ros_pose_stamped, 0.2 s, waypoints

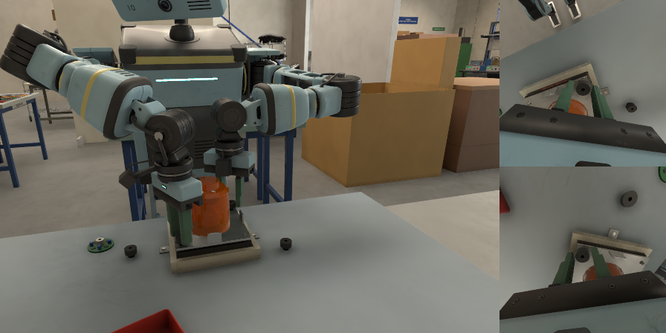R 526 -71 72, 0 1 -100, -91 -42 0, 33. L 399 58 73, -1 0 -100, 57 82 -1, 33. Base. Camera 1128 -97 404, -91 26 -31, 28 96 -1
right_pose: {position: {x: 0.5261, y: -0.0714, z: 0.0721}, orientation: {x: -0.842, y: 0.539, z: 0.004, w: 0.004}}
right_gripper: {position: 0.0326}
left_pose: {position: {x: 0.3992, y: 0.0585, z: 0.0732}, orientation: {x: -0.301, y: -0.954, z: 0.002, w: 0.003}}
left_gripper: {position: 0.0332}
base: {forward: 0.0000, left: 0.0000, turn_left: 0.000}

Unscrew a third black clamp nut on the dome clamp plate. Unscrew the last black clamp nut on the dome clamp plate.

right_pose: {position: {x: 0.5262, y: -0.0714, z: 0.0721}, orientation: {x: -0.715, y: 0.699, z: 0.006, w: 0.002}}
left_pose: {position: {x: 0.3991, y: 0.0584, z: 0.0732}, orientation: {x: -0.489, y: -0.872, z: 0.000, w: 0.000}}
base: {forward: -0.0002, left: 0.0001, turn_left: 0.000}
